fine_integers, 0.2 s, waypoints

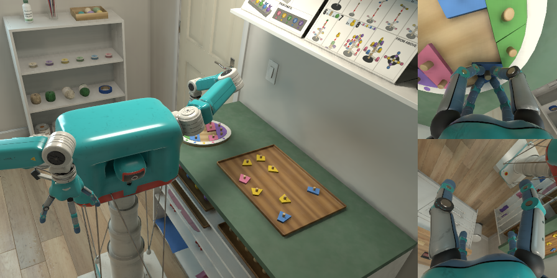R 340 -245 323, 0 0 -100, 0 100 0, 126, tips 0 -73 123, 72 0 123, 0 72 123, -72 0 123. L -356 515 38, -1 0 -100, 7 -100 0, 18, tips 0 15 123, 15 0 123, 0 -16 123, -15 0 123. Base. Camera 1119 -318 1094, -69 44 -57, 48 87 9
34043,-24476,32275,43,-31409,-48,12610,0,-7257,12321,7240,0,12327,0,7240,12327,-7241,0,12327,-35583,51493,3760,-31370,-1154,160,1777,0,1532,12282,1509,0,12287,0,-1585,12326,-1525,0,12263,0,0,0

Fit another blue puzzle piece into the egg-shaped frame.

34116,-24478,32255,-2,-31405,0,12610,0,-7253,12323,7235,0,12329,0,7235,12329,-7235,0,12329,-34281,51691,5608,-31377,-1127,190,2076,0,1706,12338,1729,0,12350,0,-1766,12387,-1712,0,12324,-4,1,-6
